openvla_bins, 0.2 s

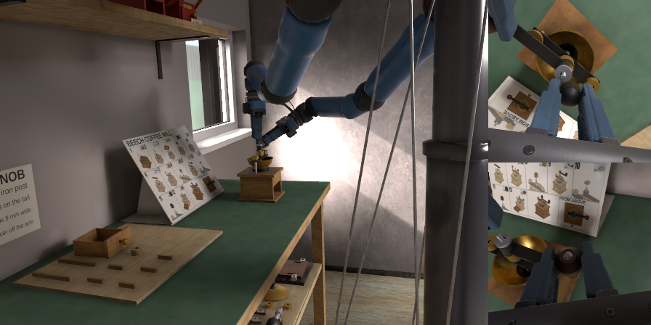R 84 -88 1656, -82 57 -7, -20 -17 96, 29. L 46 -98 1546, 3 98 18, 19 17 -97, 23. Base. Camera 1219, -6 -98 -18

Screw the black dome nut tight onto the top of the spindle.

128 128 128 128 128 128 63 131 128 134 132 125 140 0 128 128 128
